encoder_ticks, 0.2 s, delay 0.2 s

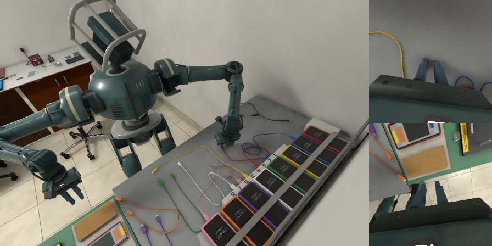R joints 47 89 -48 135 82 -81 39, 332 -329 118, 17 4 -99, 14 -99 -1, 23. L joints 86 69 -106 108 92 -89 -153, 336 357 27, -33 7 -94, 21 98 0, 19. Torso joints 378. Base. Camera 852 -43 766, -70 27 -66, 44 89 -10
2577,3058,1497,3586,2986,1125,2490,23,3029,2837,838,3281,3090,1032,306,19,378,0,0,2048

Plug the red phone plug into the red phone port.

2577,3058,1498,3586,2986,1125,2490,23,3024,2830,838,3289,3087,1036,322,19,378,0,0,2048
